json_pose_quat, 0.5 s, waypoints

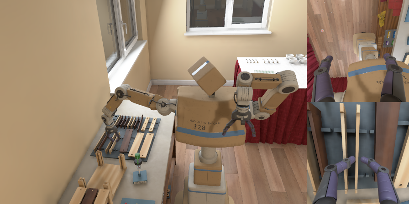R -106 -695 46, -9 7 -99, 6 100 7, 12, tips 0 -14 146, 0 14 146. L 251 132 438, 0 0 -100, 0 -100 0, 126, tips 0 75 146, 0 -74 147. Base. Camera 1357 -79 1271, -85 -17 -50, -16 98 -6
{"right": {"position": [-0.106, -0.695, 0.046], "rotation": [0.045, -0.026, -0.998, -0.035], "gripper": 0.012, "thumb": [0.000, -0.014, 0.146], "index": [0.000, 0.014, 0.146]}, "left": {"position": [0.251, 0.132, 0.438], "rotation": [0.000, -1.000, 0.000, 0.001], "gripper": 0.126, "thumb": [0.000, 0.075, 0.146], "index": [0.000, -0.074, 0.147]}, "base": [0.000, 0.000, 0.000]}

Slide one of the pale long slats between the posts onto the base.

{"right": {"position": [-0.107, -0.698, 0.046], "rotation": [0.041, -0.026, -0.998, -0.037], "gripper": 0.004, "thumb": [0.000, -0.010, 0.146], "index": [0.000, 0.010, 0.146]}}
